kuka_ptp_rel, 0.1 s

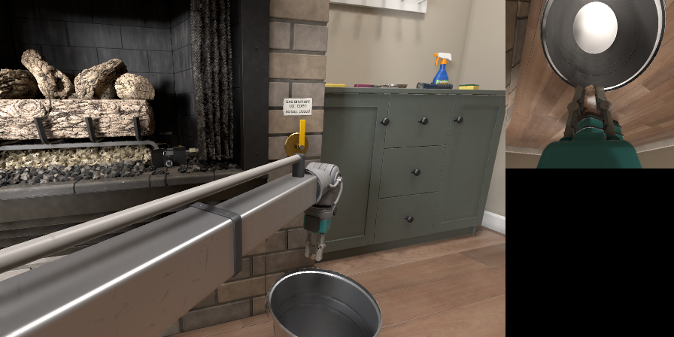R joints -38 235 240 0 -98 0, 785 569 383, -10 -8 -99, 61 -79 0, 14. Torso joints 77. Camera 476 50 742, 27 93 -23, 96 -28 0

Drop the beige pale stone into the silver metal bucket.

GRIP(0.0)
SET_torso({t1 -10.3})
